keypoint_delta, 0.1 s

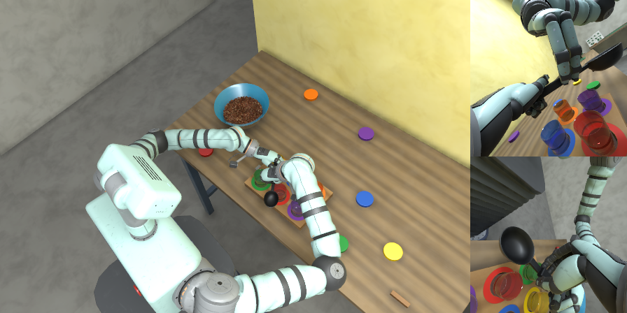R -26 1131 628, 10 95 28, -96 2 26, 13, tips 12 25 104, 18 50 105, 3 50 105. L -1 1175 683, 41 85 -34, -85 49 18, 0, tips 50 -82 66, 19 -41 61, 4 -43 58. Base. Camera 1292, -11 83 54, 99 13 0

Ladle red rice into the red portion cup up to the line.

R500499500488501503512501497t500501500i499500500 L500500500500501500500501500t504502501i500500496m500500496 B500500500
